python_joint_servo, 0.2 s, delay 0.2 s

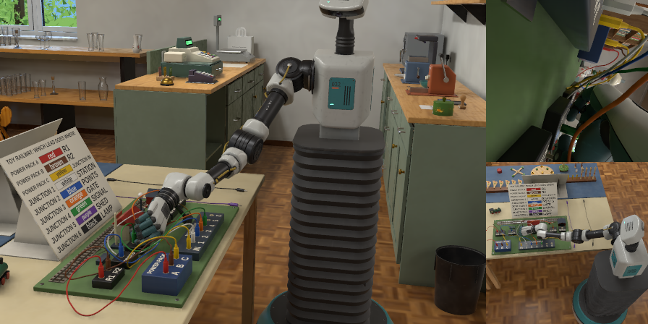R joints 46 20 40 15 -16 -74, 707 -526 799, 49 -74 -46, 82 57 -2, 10, tips 18 29 106, 18 65 108, 7 44 72, -10 41 63, -21 39 58. Torso joints 293. Base. Camera 2065 21 1416, -95 -17 -26, -18 98 2
arm.servo_j([0.805, 0.357, 0.695, 0.270, -0.278, -1.293])
arm.gripper.move(0.010)
arm.move_thumb(0.018, 0.029, 0.106)
arm.move_index(0.018, 0.065, 0.108)
arm.move_middle(0.007, 0.044, 0.072)
arm.move_ring(-0.010, 0.041, 0.063)
arm.move_little(-0.021, 0.039, 0.058)
torso.move(0.293)
base.move(0.000, 0.000, 0.000)

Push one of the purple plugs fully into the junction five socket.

arm.servo_j([0.622, 0.346, 1.055, 0.072, -0.455, -1.050])
arm.gripper.move(0.011)
arm.move_thumb(0.018, 0.029, 0.107)
arm.move_index(0.017, 0.066, 0.108)
arm.move_middle(0.007, 0.044, 0.074)
arm.move_ring(-0.010, 0.041, 0.066)
arm.move_little(-0.021, 0.039, 0.060)
